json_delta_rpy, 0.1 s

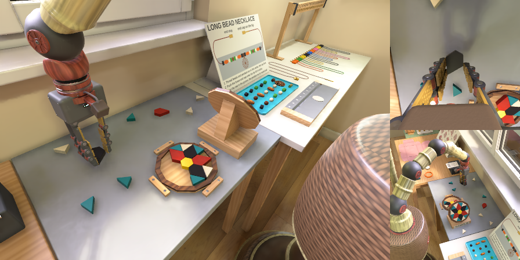R 426 599 822, 0 1 -100, 53 -85 -1, 36. Camera 7 527 1202, 69 -33 -64, -39 -92 5

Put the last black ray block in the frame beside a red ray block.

{"arm": {"position": {"x": -4.7, "y": -8.0, "z": -1.0}, "rotation": {"roll": -0.4, "pitch": 0.0, "yaw": -4.1}, "grip": 0.25}}
